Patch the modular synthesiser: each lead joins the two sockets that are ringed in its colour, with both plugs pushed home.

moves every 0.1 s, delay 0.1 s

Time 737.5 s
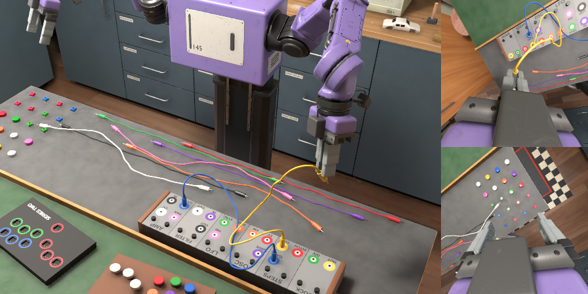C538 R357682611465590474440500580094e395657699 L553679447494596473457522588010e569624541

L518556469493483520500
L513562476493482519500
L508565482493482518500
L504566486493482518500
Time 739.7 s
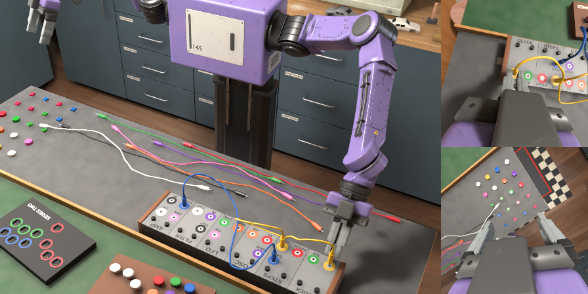C538 R357682611465590474440500580094e395657699 L560727435468577444413500549010e589645535

L499509497
L499509497
L500511497
L500511497
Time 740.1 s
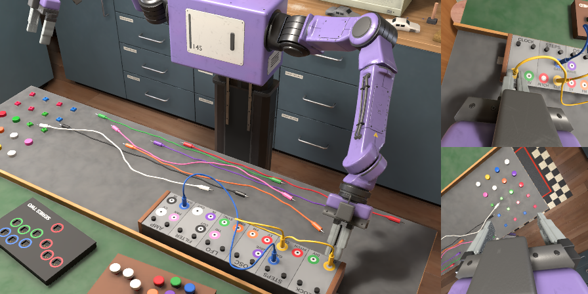C538 R357682611465590474440500580094e395657699 L560728435468576444413500549010e589646534

L501512497
L501513497
L502515497
L502515497
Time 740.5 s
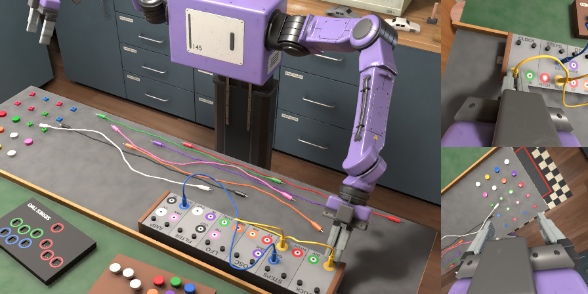C538 R357682611465590474440500580094e395657699 L560730435468576443413500549010e589648534

L502516498
L502518498
L503520498
L503523498
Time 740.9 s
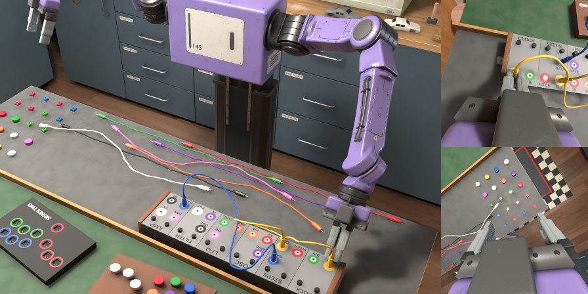C538 R357682612465590473440501580094e395657699 L560730435468575442413501549010e590649534

L504525498
L504528498
L505530498
L505532498
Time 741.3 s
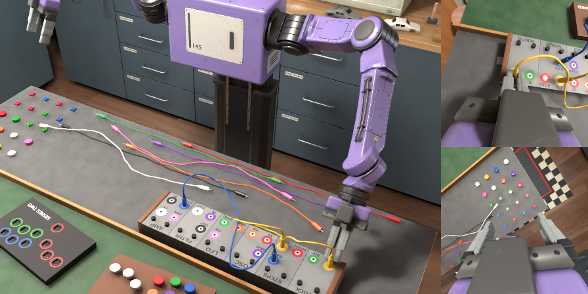C538 R357682613465590473440501580094e395657699 L560730435467573440413501549010e591650534

R502501492 L501507492501500500500
hold
R502500491
hold
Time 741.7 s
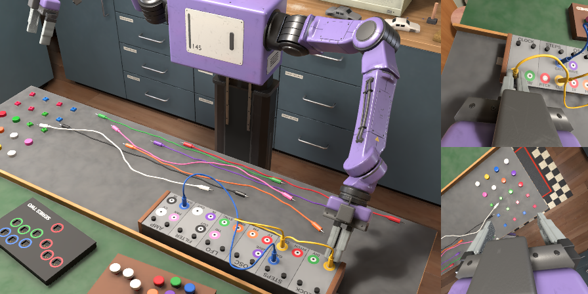C538 R357683612465590474440500580094e395657700 L560730435466573441413500550010e592650535

hold
hold
L501505494
L501503495
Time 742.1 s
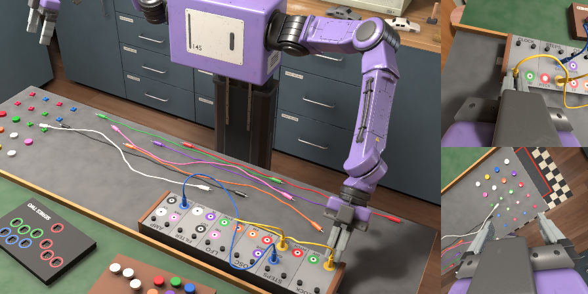C538 R357682611465590474440500580094e395657699 L560730435466573441413500550010e592650535

L501502496
hold
hold
hold
L501502495500500499510
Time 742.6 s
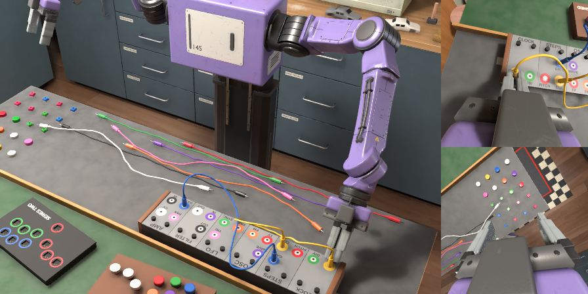C538 R357682611465590474440500580094e395657699 L560730435466573441413500549010e591649535

hold
hold
hold
L500501498500500499500
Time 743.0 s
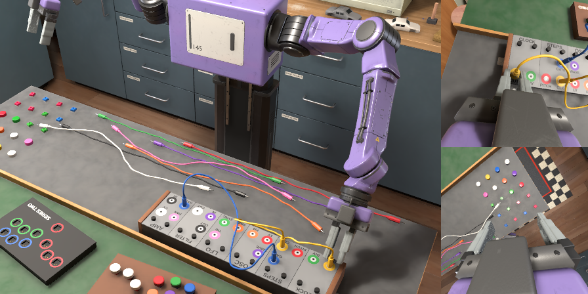C538 R358682611465590474440500580094e395657699 L560730435467574441413500549020e591649535

L502495504502504493500
L505487511505508487500
L506476522507512481500
L505468532507513479500
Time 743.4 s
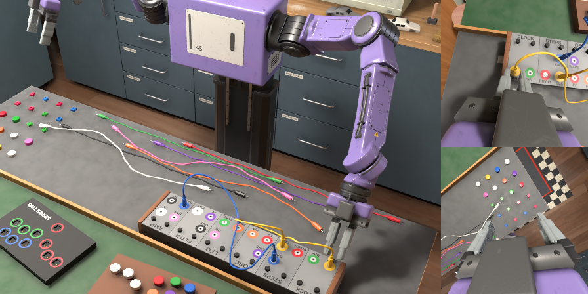C538 R358682611465590474440500580094e395657699 L561727437470578445416506554020e590646535

L498464541508513478500
L491465547508513478500
L480470549508513477500
L471476549508513477500
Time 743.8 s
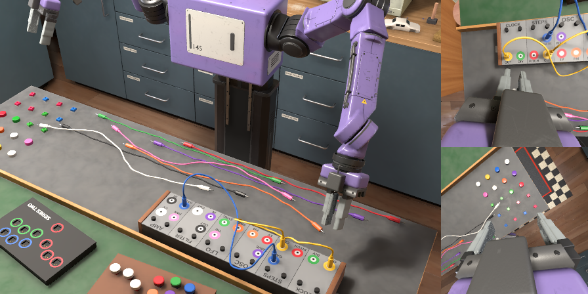C538 R358682611465590474440500580094e395657699 L560716450481587455428519566020e583630542

L463482548508513477500
L458487546508513477500
L453491544508513477500
L450494541508513477500
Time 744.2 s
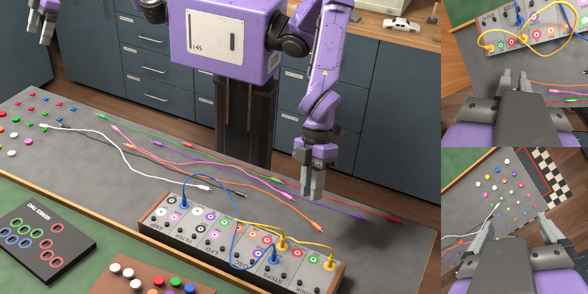C538 R357682611465590474440500580094e395657699 L548709466498593463444530578020e566616550

L448497539509513478500
L446500538509513478500
L445502536508513478500
L444503535508514478500
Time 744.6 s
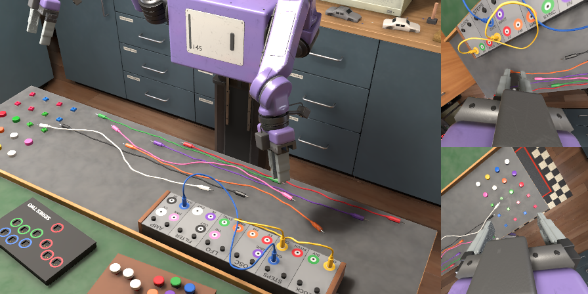C538 R357682611465590474440500580094e395657699 L532708479517594470464534587020e547611556

L444505534508514478500
L443506533508513478500
L443509533508513478500e460508517
L443510533508513478500e470510508
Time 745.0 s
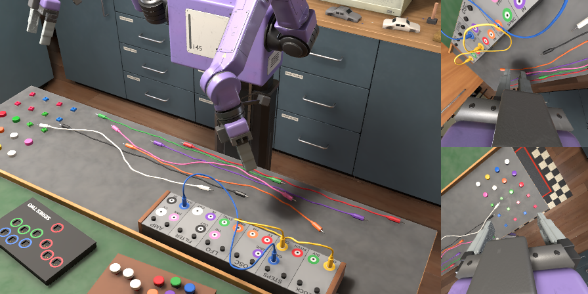C538 R357682611465590474440500580094e395657699 L514708490535590474486532594020e528613560

L444513533508514478500e477513497
L444515532508513478500e479518491
L445519531507513479500e476525486
L446524529507513479500e473533484
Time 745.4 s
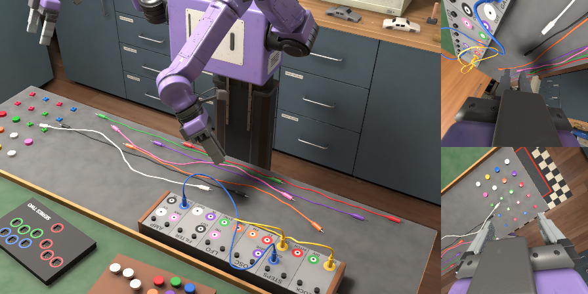C538 R358682611465590474440500580094e395657699 L496712501553581475507525597020e517620558

L450532527507514479500e471540483
L456540524508514478500e469549483
L467544518508514478500e472553484
L478544511507513479500e477552487
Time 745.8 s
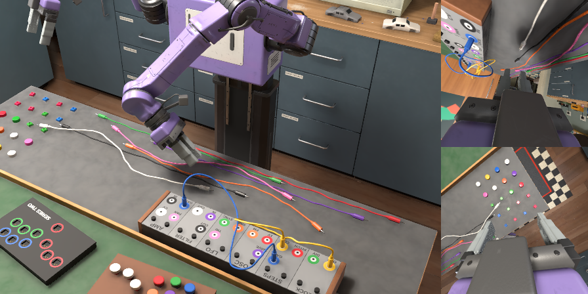C538 R357682611465590474440500580094e395657699 L480722510567569473526512596020e506635550

L488538504505510484500e487541489
L495530500504507489500e495528490
L498520498e501511494
Le503499497
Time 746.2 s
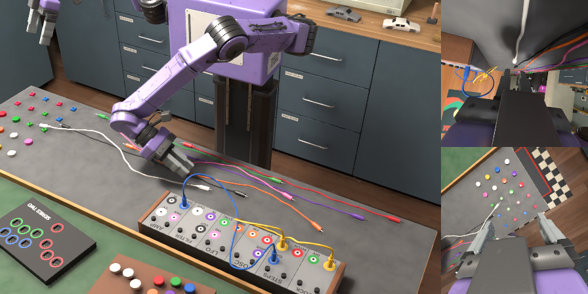C538 R357682611465590474440500580094e395657699 L477733512575558469538501593020e500654545

hold
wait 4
L498502499
hold
hold
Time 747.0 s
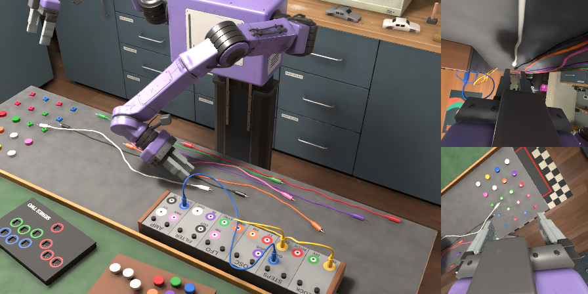C538 R357682611465590474440500580094e395657699 L477734512576557468538500592020e500657544

L511506493500499500500e513488490
L523510487500497500500e522489481
L529515484e526490478
L526517486
L516518491
